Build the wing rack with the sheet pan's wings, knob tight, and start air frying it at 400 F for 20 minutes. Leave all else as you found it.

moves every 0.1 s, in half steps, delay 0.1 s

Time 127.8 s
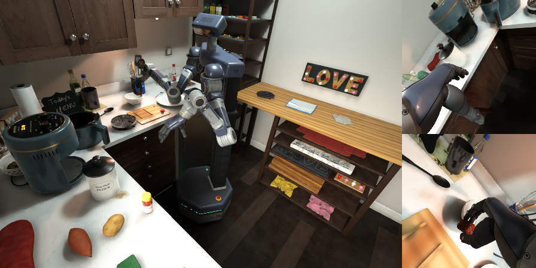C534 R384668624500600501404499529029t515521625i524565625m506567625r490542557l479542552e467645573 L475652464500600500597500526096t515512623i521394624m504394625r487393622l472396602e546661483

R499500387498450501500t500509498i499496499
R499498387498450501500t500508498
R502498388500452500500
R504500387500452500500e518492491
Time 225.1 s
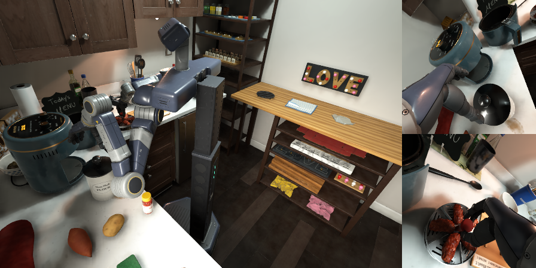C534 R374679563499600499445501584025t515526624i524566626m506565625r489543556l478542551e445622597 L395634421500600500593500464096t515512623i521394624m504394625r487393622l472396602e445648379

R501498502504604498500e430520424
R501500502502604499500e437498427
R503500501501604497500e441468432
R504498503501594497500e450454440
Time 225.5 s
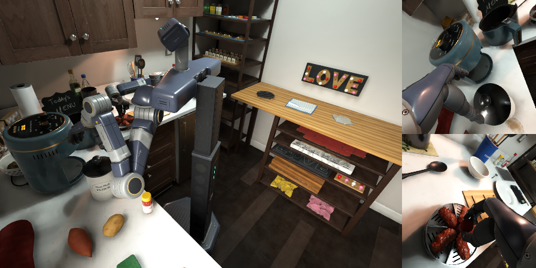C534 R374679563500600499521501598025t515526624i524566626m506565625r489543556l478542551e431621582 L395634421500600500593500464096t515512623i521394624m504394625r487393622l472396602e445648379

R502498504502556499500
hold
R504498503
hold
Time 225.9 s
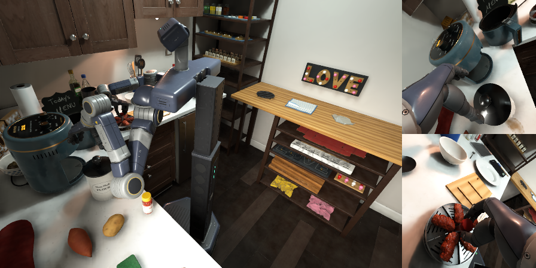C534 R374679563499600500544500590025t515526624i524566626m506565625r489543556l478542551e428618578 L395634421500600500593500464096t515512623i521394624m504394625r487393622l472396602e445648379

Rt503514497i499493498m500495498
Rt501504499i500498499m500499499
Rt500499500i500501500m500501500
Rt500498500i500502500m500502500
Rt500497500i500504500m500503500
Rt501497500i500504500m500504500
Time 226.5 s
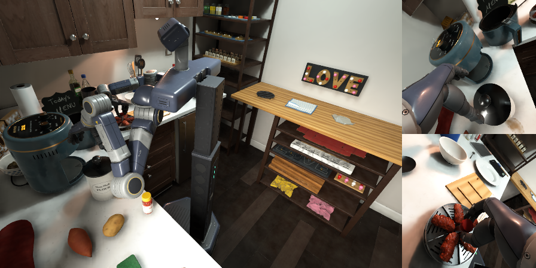C534 R374679563500600500544500590029t514523625i524568626m506567625r489543556l478542551e428618577 L395634421500600500593500464096t515512623i521394624m504394625r487393622l472396602e445648379

hold
Ri500502500r500499501l500500501
R503498501500490500500t500501500r500498504l501498503e496484500
R499498498500454500500l501498505e506460520
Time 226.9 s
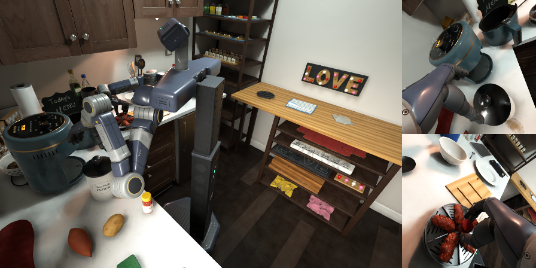C534 R374679563500600500543500590035t515521625i524572626m506570625r490543556l478542551e428617578 L395634421500600500593500464096t515512623i521394624m504394625r487393622l472396602e445648379

R499498498499416498500i500499500r500498506l500499503
R503498501499400498500r500500504l500500502e537470557
R504498503498398501500r500500503l500500502
R505500502498400501500r500500502
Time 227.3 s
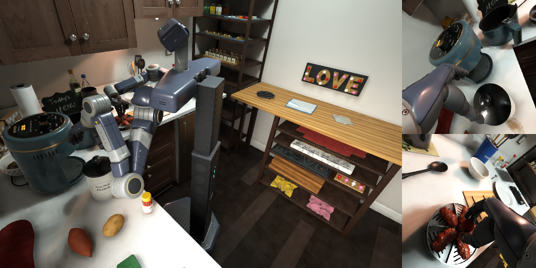C534 R373679562501600500481500598034t515522625i524571626m506570625r490541562l478540555e436609590 L395634421500600500593500464096t515512623i521394624m504394625r487393622l472396602e445648379

R504500500500400500500r500500502
R503498501500400500500r500500502l501500502e571478562
R503498501498400501500r500500502
R503498501498404501500e573484547
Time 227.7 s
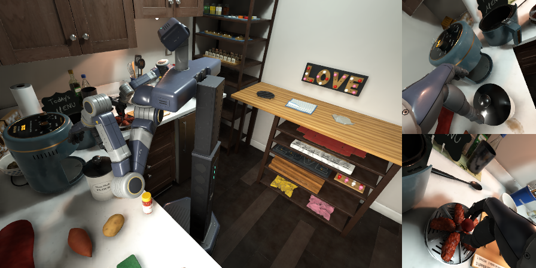C534 R374679563501600501418501557034t515522625i524571626m506570625r490541565l478540558e451605603 L395634421500600500593500464096t515512623i521394624m504394625r487393622l472396602e445648379

R503500501497410499500l500500501
R501498502497424499500e540482520
R499498503498438501500
R499498503498444501500m500500501l501499501
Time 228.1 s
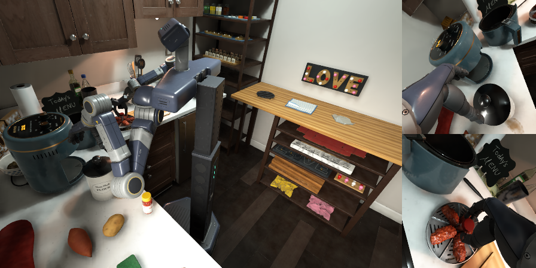C534 R374679563502600500400502497034t515522625i524571626m506571625r490541566l478540559e461602608 L395634421500600500593500464096t515512623i521394624m504394625r487393622l472396602e445648378

R501498502498444501500
R501498502501442502500
R501498502501442502500e508574502
R502498499498440501500e504594495
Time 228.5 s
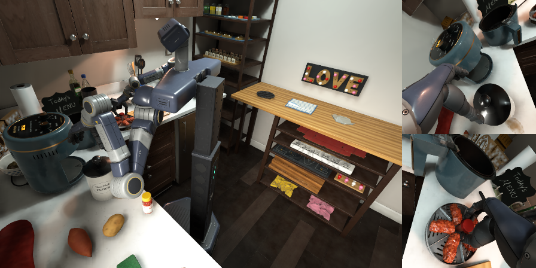C534 R374679563501600501411501455034t515522625i524571626m506571626r490541566l479539560e464611609 L395634421500600500593500464096t515512623i521394624m504394625r487393622l472396602e445648379

R502500499500430500500e489604479
R503500501500416500500
R503500501500406500500
R502500499500400500500
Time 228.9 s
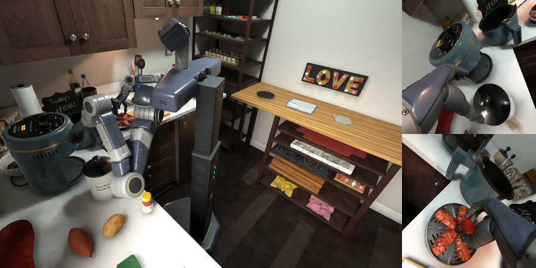C534 R374679563501600500449500414034t515522625i524571626m506571626r490541566l479539560e456626603 L395634421500600500593500464096t515512623i521394624m504394625r487393622l472396602e445648379

R502500499500398500500
R502498499500398500500e403470425
R503496501501422502500
R503496501501462502500
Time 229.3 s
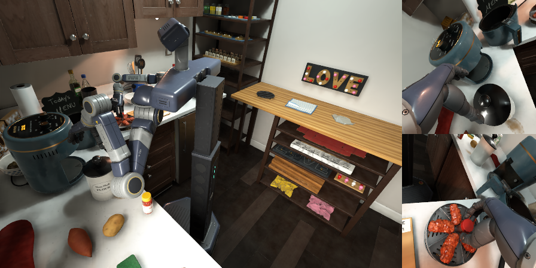C534 R373679562501600499522499402034t515522625i524571626m506571626r490541566l479539560e438622590 L395634421500600500593500464096t515512623i521394624m504394625r487393622l472396602e445648379

hold
R505500504502500499500
hold
hold
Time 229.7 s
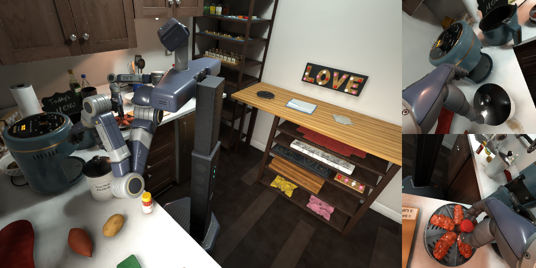C534 R374679563501600499531499405034t515522625i524571626m506571626r490541566l479539560e437622588 L395634421500600500593500464096t515512623i521394624m504394625r487393622l472396602e445648379

Rt500506500i500494500m500494500
hold
R503498501t500506500i500493500m500494500
Rt500502499i499498499m500498499
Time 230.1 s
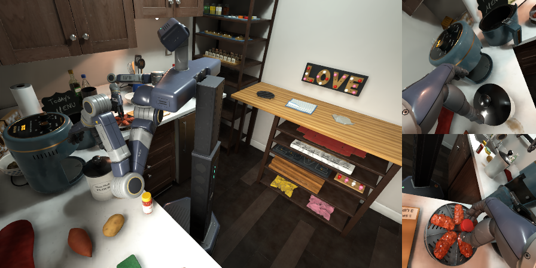C534 R373679563501600500531500405027t515525625i524567626m506567626r490541566l479539560e436622588 L395634421500600500593500464096t515512623i521394624m504394625r487393622l472396602e445648379

Rt501509498i499495499m500496498r500500499l500500499
Rt501515496i498492498m500493497r500500497l500500497
Rt502519494i499490497m500491496l501500497
Rt502518495r500500497
R503500501501524502500t502518495i499489497m499491497r500500497l501501497e519498524
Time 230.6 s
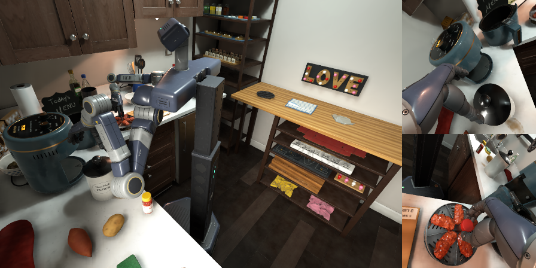C534 R373679563501600500531500405024t515527624i524566626m507566625r490540563l479539557e436622588 L395634421500600500593500464096t515512623i521394624m504394625r487393622l472396602e445648379

R504500503503564501500
R504500503501592502500i498490497r500500497
R504500503499602503500r500501497l500500498e589516566
R504500503498600501500
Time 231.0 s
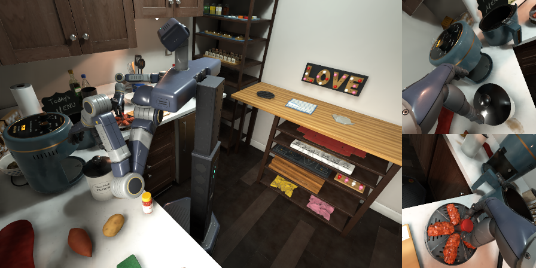C534 R373679563500600501470501405024t514526624i525566626m506565625r490541560l479540554e453625602 L395634421500600500593500464096t515512623i521394624m504394625r487393622l472396602e445648379

R504500503500594500500r500501497l500501498
R503500501501588502500e553478531
R503500501501578502500
R504498500500572500500r500501499l500501499
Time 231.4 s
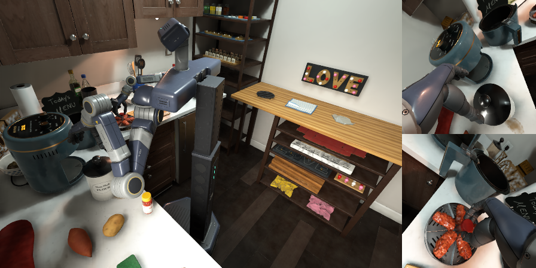C534 R374679563500600501418501443024t514526624i525566625m506565625r490541557l479541552e465620609 L395634421500600500593500464096t515512623i521394624m504394625r487393622l472396602e445648379

R504500500500570500500e506476506
R504500500500568500500
R504500500500568500500
R504500498500572500500
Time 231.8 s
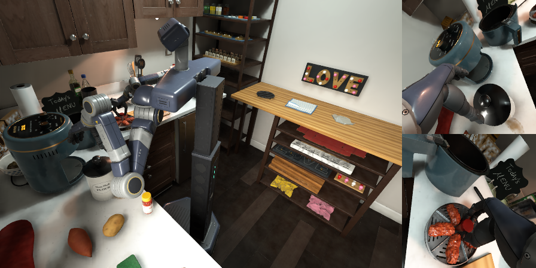C534 R374679563500600500400500492024t514527624i525566625m506566626r490542557l478541551e465617609 L395634421500600500593500464096t515512623i521394624m504394625r487393622l472396602e445648379

R502500499500582500500e457510480
R502500499500590500500
R502500499502598499500t504518495r499501499e426520453
R502500499502602499500e417516442
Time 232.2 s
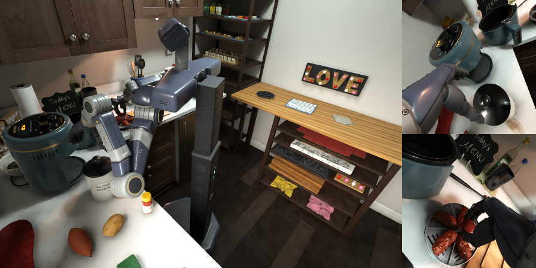C534 R374679563500600500417500555024t514527624i525566625m506566626r490542556l478541551e453620603 L395634421500600500593500464096t515512623i521394624m504394625r487393622l472396602e445648379

R502500499502604499500
R500500500502604499500e422520426
R500498500502604499500
R502500499499604498500e437506425
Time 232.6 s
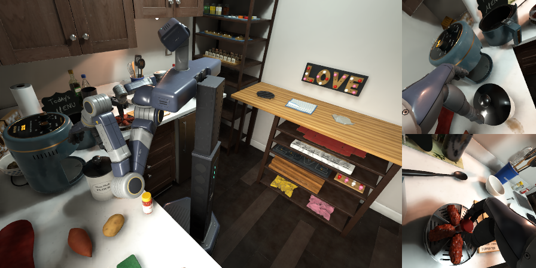C534 R373679563499600500480499598024t514526624i525565625m506565625r489543556l478542551e437624588 L395634421500600500593500464096t515512623i521394624m504394625r487393622l472396602e445648379

R504502498499602498500e444472432
R504500498501594497500e451454438
R504498498499560498500
R504498498500522500500
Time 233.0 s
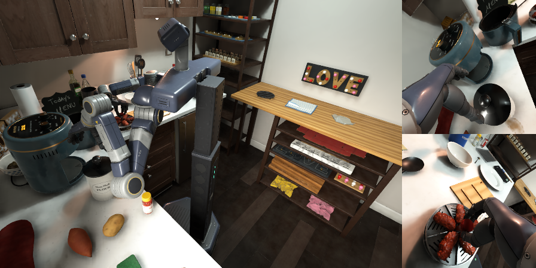C534 R373679563500600501543499590024t514527624i525566625m506565626r489543556l478542551e427619576 L395634421500600500593500464096t515512623i521394624m504394625r487393622l472396602e445648379

hold
hold
hold
hold
Rt502509498i499495499m500496499
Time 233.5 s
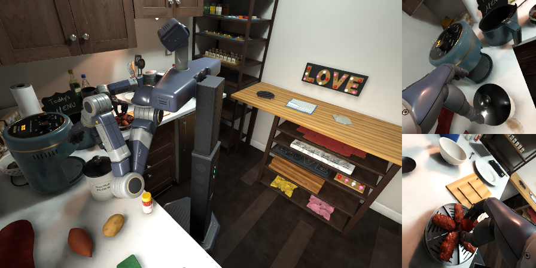C534 R373679563500600501544499590025t515526624i525566626m506566626r489543556l478542551e427619576 L395634421500600500593500464096t515512623i521394624m504394625r487393622l472396602e445648379

Rt499500500i500499500m500499500
Rt500498500i500501500m500501500
R503500501t500497500i500502500m500503500
Rt500496500i500503500m500504500
Ri500503500
Rt500499500
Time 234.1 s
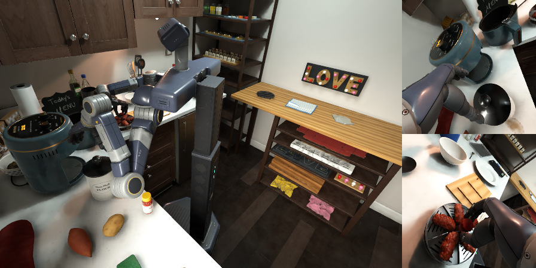C534 R373679562500600501544499590033t515522624i525570626m506570626r489543556l478542551e427619576 L395634421500600500593500464096t515512623i521394624m504394625r487393622l472396602e445648379

Ri499501500m500501500r500499502l500499502
R503498501500476500500m500501499r500498506l500499503e504486512
R501498502498436501500r500499505l501497504
R501498502498408501500r500499503l501499505
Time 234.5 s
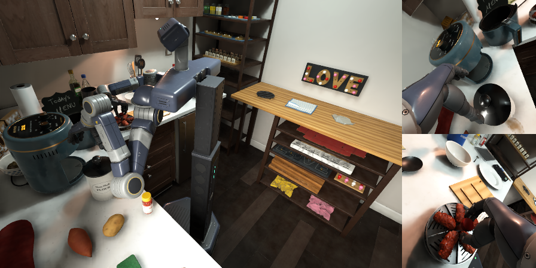C534 R373679562500600500522500597034t515522624i524571626m506571625r490541561l478540554e429616580 L395634421500600500593500464096t515512623i521394624m504394625r487393622l472396602e445648379

R504498500500400500500r500500502e543474563
R505498502500398500500m501500500r500500502l500500503
R504500503500398500500e561472567
R503500501500400500500r500500502l500500502
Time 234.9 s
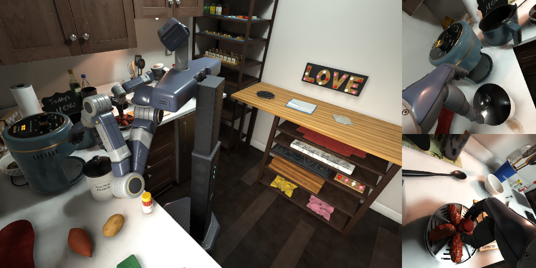C534 R373679562500600500447500585034t515522624i524571626m506571625r490541563l478539558e441611595 L395634421500600500593500464096t515512623i521394624m504394625r487393622l472396602e445648379

R503498501497400499500r500500502e570476560
R503498501497400499500l501500501
R503498501498402501500r500500501e567478541
R503498501498410501500r500499501e547464525
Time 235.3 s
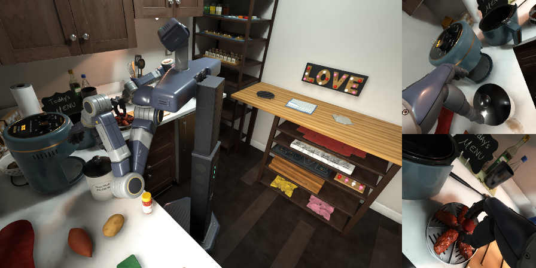C534 R374680562501600500403501524034t515522624i524571626m507571625r490541565l479539560e456606606 L395634421500600500593500464096t515512623i521394624m504394625r487393622l472396602e445648379

R502498504498428501500
R499498503498440501500
R498498501498444501500
R499498503498444501500
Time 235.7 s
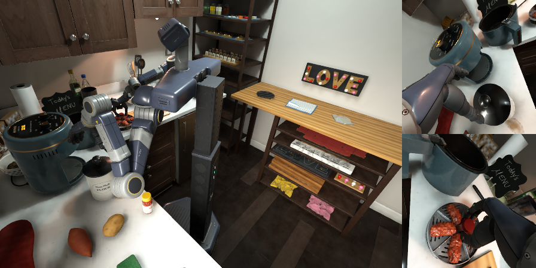C534 R374680562501600500403501474034t515522624i524571626m507571625r490540566l479539560e462603608 L395634421500600500593500464096t515512623i521394624m504394625r487393622l472396602e445648379

R501498502501442502500
R502498499501442502500e509584500
R502498499500436500500e497608486
R502500504500422500500e472594469
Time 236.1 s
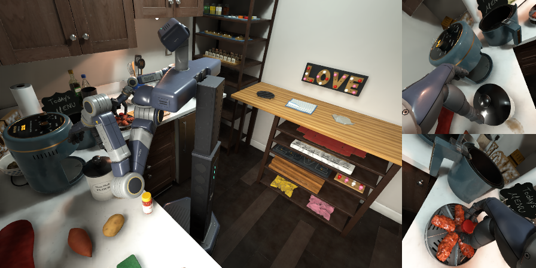C534 R373679563501600500425500434034t515522624i524571626m507571625r490540566l479539560e463621608 L395634421500600500593500464096t515512623i521394624m504394625r487393622l472396602e445648379

R503502501500410500500
R502500499500402500500
R502498499500398500500
R502498499500396500500e401472428
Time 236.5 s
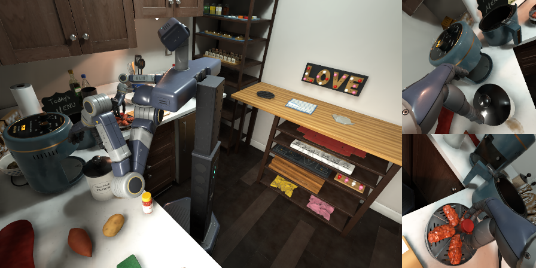C534 R373679563501600500488500401034t515522624i524571626m507571625r490540566l479539560e448626598 L395634421500600500593500464096t515512623i521394624m504394625r487393622l472396602e445648379

R502498499501406502500e409462426
R503496501501446502500
hold
R505498504502498499500
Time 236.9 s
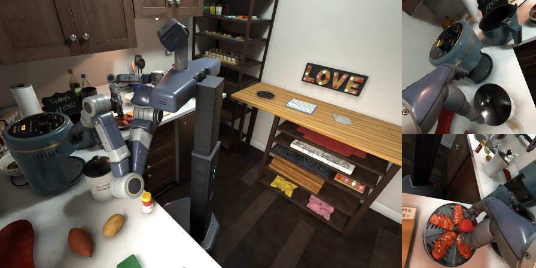C534 R373679562500600499531499405034t515522624i524571626m507571625r490540566l479539560e436621588 L395634421500600500593500464096t515512623i521394624m504394625r487393622l472396602e445648379

hold
hold
Rt500505500i500493500m500495500
hold
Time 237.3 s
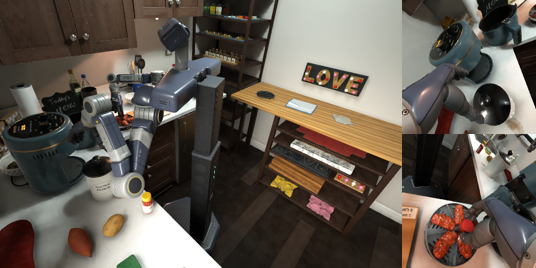C534 R373679563501600500531500405032t515523624i524570626m507570625r490540566l479539560e436621588 L395634421500600500593500464096t515512623i521394624m504394625r487393622l472396602e445648379

Rt500505500i500493499m500495500
Rt500499500i500498499m500495500
Rm500495500
Rt501507499i499495499m499498499
Rt501515497i499492499m499496498r500500498l500500498
Rt502518496i498491498m499495497r500500497l501500497
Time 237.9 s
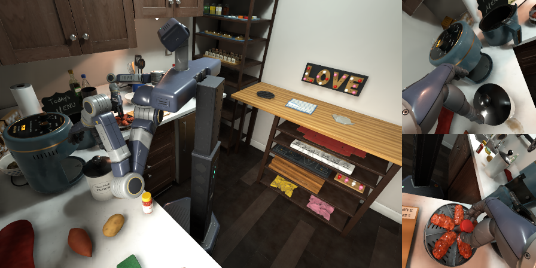C534 R373679562501600500531500405026t515524625i524565626m506565626r490540566l479539560e436621588 L395634421500600500593500464096t515512623i521394624m504394625r487393622l472396602e445648379

R503500501500510500500t501514497i499492498m500495498
R504502503501548502500r500500497l501501497
R504502503501584502500r500500497e579520571
R504502503501600502500l500500498
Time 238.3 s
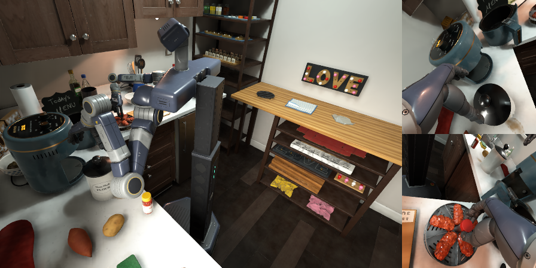C534 R373679563500600501507501400024t514526625i525565626m506565625r490540562l479540556e445624596 L395634421500600500593500464096t515512623i521394624m504394625r487393622l472396602e445648379

R504502503500602500500t503515496i498491497m500494498r500501497l500500498e590512559
R504502503498596501500t504517495i498490497l500500498
R503502501498592501500t504518495m500493497r500501497l500501498e562486535
R504502500498582501500t504517495l500501498
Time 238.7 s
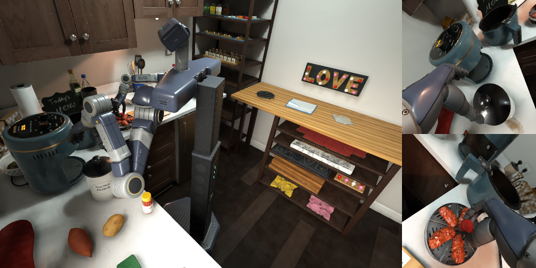C534 R373679563501600500438501422024t513526624i525565626m506565625r490541559l479540554e462624607 L395634421500600500593500464096t515512623i521394624m504394625r487393622l472396602e445648379

R504502500501572502500r500501498l500501498
R504502500500568500500
R504502500500566500500
R504502498500566500500i497489497r500501499l500501499
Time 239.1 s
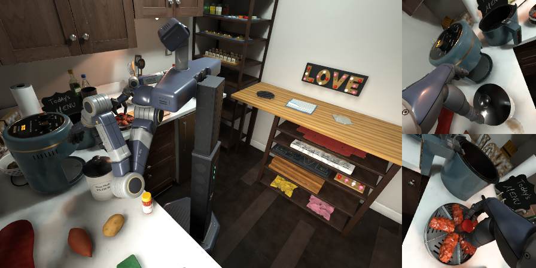C534 R373679563500600500406500467024t513527624i525565626m506566625r490542557l478541551e465616609 L395634421500600500593500464096t515512623i521394624m504394625r487393622l472396602e445648379

R504502498500566500500
R504502498502572499500
R504502498502584499500
R504502498500594500500e437522463
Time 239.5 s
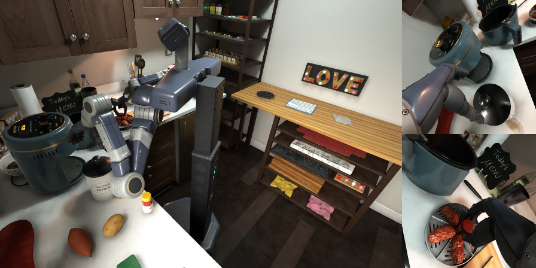C534 R373679563500600500402500520024t513527624i524565626m506566625r490543556l478542551e459618606 L395634421500600500593500464096t515512623i521394624m504394625r487393622l472396602e445648379

R502502499500600500500t505517496
R501502497501602497500e417518438
R501500497501602497500
R501502497502604499500e426520424
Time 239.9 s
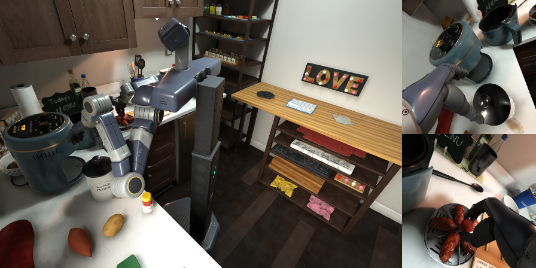C534 R373679563500600500442500582024t513526624i524565626m506565625r490543556l478542551e443623594 L395634421500600500593500464096t515512623i521394624m504394625r487393622l472396602e445648379

R501502497502604499500
R503502496499602498500t506518495e443506426
R504502498499602498500e446470433
R504502498501584497500e457462444
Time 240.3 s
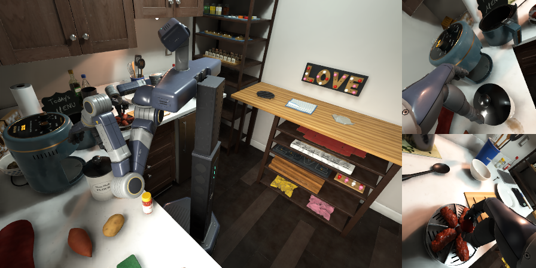C534 R373679563499600500517500599024t513526624i524565626m506565625r490543556l478542551e430622580 L395634421500600500593500464096t515512623i521394624m504394625r487393622l472396602e445648379

R501500497499542498500
R501500497499512498500
hold
hold
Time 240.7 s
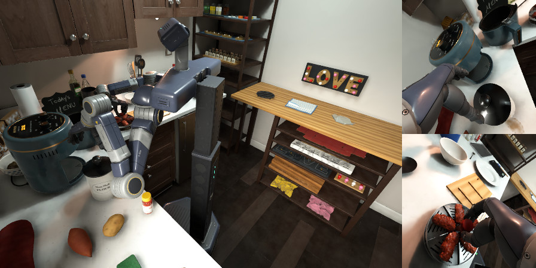C534 R373679563500600501544499590024t514527624i524565626m506566625r490543556l478542551e427620576 L395634421500600500593500464096t515512623i521394624m504394625r487393622l472396602e445648379

Rt503510498i499494498m500496499
Rt500501500i500499500m500499500
Rt500499500i500501500m500501500
Rt500497500i500502500m500503500
Rt500496500i500504500m500504500
hold
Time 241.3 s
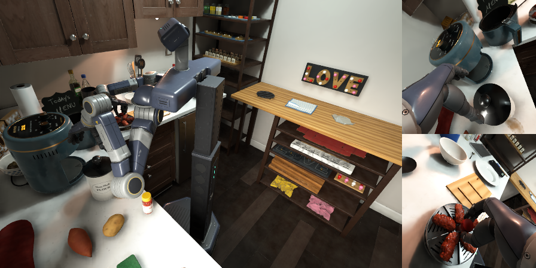C534 R373680562500600501544499590030t513524624i524569626m506569625r490543556l478542551e427620575 L395634421500600500593500464096t515512623i521394624m504394625r487393622l472396602e445648379

Rt500498500
Rt501500500i500502500r500499502l500499501
R505498502498480501500r500499504l500498504e506490515
R503500501498438501500i499500499l501497504
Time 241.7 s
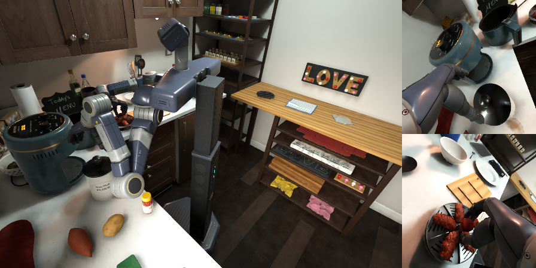C534 R373680562500600500539500592034t514522624i524572626m506571625r490542558l478541552e428619577 L395634421500600500593500464096t515512623i521394624m504394625r487393622l472396602e445648379

R503500501500408500500r500497504l501499505e532480556
R504498500500400500500t501500500r500499505
R505498502500400500500l500500503e553472569
R504500503498400501500r500501503
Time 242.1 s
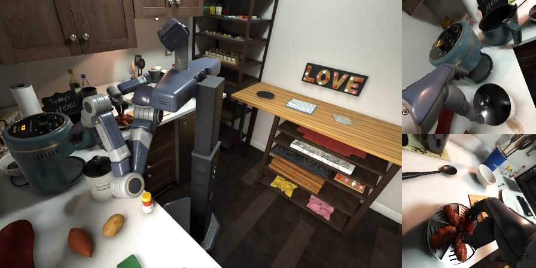C534 R373680562500600500466500594034t515522624i523571625m506571625r490540563l478540557e437614591 L395634421500600500593500464096t515512623i521394624m504394625r487393622l472396602e445648379

R503500501498400501500e566476565
R503500501500398500500r500500502l501500501
R503498501500398500500l501500501e575476555
R503498501498398501500l501500501
